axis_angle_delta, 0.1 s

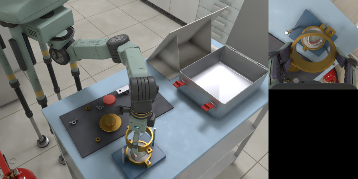R 800 -236 138, -1 0 -100, 27 -96 0, 95. Base. Camera 1025 -643 862, -36 59 -72, 85 53 1

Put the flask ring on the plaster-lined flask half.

position: 0.0 0.0 -3.5; rotation: -0.55 -0.81 0.21 0.2; gripper: 8.3
